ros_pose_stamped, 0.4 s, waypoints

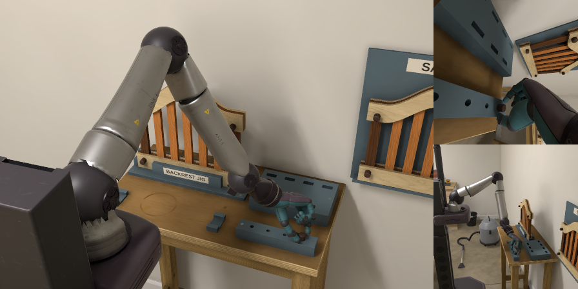R 460 -326 852, -25 -47 -85, 89 -46 0, 15, tips 15 25 124, 15 68 125, 6 43 74, -10 40 66, -21 39 60. Base. Camera -539 -475 1761, 79 29 -54, 34 -94 -2
pose: {position: {x: 0.4596, y: -0.3257, z: 0.8517}, orientation: {x: 0.823, y: 0.497, z: -0.236, w: 0.142}}
gripper: {position: 0.0153}
thumb: {thumb_x: 0.0153, thumb_y: 0.0252, thumb_z: 0.1243}
index: {index_x: 0.0151, index_y: 0.0680, index_z: 0.1253}
middle: {middle_x: 0.0064, middle_y: 0.0431, middle_z: 0.0744}
ring: {ring_x: -0.0096, ring_y: 0.0399, ring_z: 0.0660}
little: {little_x: -0.0210, little_y: 0.0389, little_z: 0.0596}
base: {forward: 0.0000, left: 0.0000, turn_left: 0.000}

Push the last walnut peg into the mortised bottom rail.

pose: {position: {x: 0.4594, y: -0.3261, z: 0.8498}, orientation: {x: 0.823, y: 0.497, z: -0.235, w: 0.142}}
gripper: {position: 0.0052}
thumb: {thumb_x: 0.0144, thumb_y: 0.0326, thumb_z: 0.1243}
index: {index_x: 0.0152, index_y: 0.0597, index_z: 0.1255}
middle: {middle_x: 0.0064, middle_y: 0.0432, middle_z: 0.0746}
ring: {ring_x: -0.0097, ring_y: 0.0398, ring_z: 0.0659}
little: {little_x: -0.0208, little_y: 0.0389, little_z: 0.0596}
base: {forward: -0.0001, left: 0.0000, turn_left: 0.000}
